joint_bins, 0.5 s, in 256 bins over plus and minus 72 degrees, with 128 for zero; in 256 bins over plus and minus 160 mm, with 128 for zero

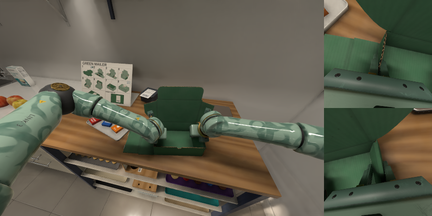R joints 88 32 -100 106 76 -82 98, 527 -98 37, 44 8 -90, 15 -99 -1, 31. L joints 97 26 -117 112 72 -86 133, 500 115 20, 51 8 -85, 14 -99 0, 3. Torso joints 335. Base. Head 11 39. Camera 150 16 503, 77 14 -63, 18 -98 0

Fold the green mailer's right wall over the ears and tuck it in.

127 132 128 133 118 129 131 38 128 128 128 128 128 128 128 0 128 128 128 128 128 128
